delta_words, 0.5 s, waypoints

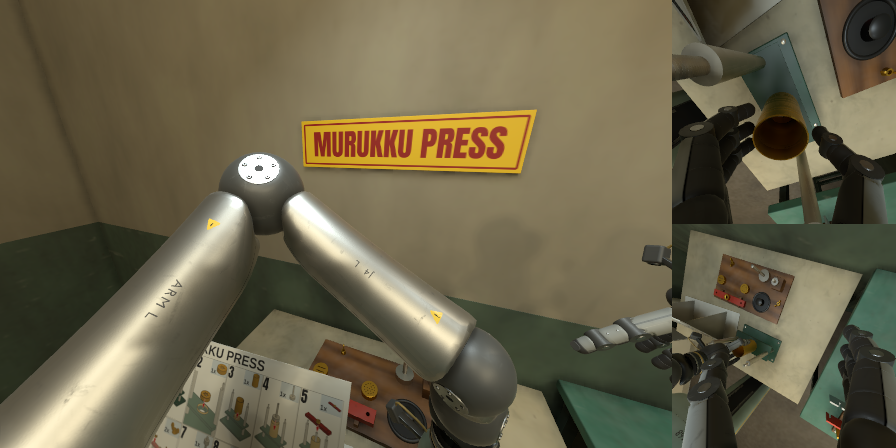R 407 272 237, -30 91 29, 95 29 7, 126, tips 0 -75 145, 23 74 147, 0 74 147, -23 74 147. L 150 505 176, 1 100 -1, 78 0 63, 66, tips 0 42 145, 23 -41 147, 0 -42 147, -23 -41 147. Base. Head 22 19. Camera 1417, 0 32 95, 100 0 0

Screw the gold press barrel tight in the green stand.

R right 0 tipaway 0 L left 2 away 1 ccw 65 open 1t500501501i500500500m500500500r500500500 B501500500
